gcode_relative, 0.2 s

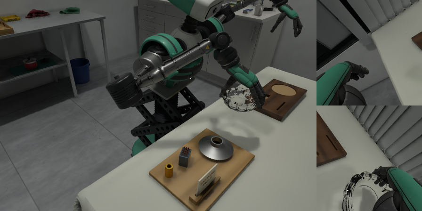R 451 -237 1028, 0 0 -100, 96 27 0, 96, tips 15 -17 120, 21 114 119, 4 108 125, -13 109 120, -28 103 103. L 417 415 1099, -1 0 -100, -100 0 1, 96, tips 15 12 123, 21 -106 124, 4 -106 125, -13 -107 122, -28 -104 102. Base. Camera 629 -931 1448, -51 65 -57, 79 62 1

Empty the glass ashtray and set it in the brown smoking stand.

T1 G91 G1 X9.3 Y45.4 Z-3.3 A0.0 B0.1 C2.3 S96.0
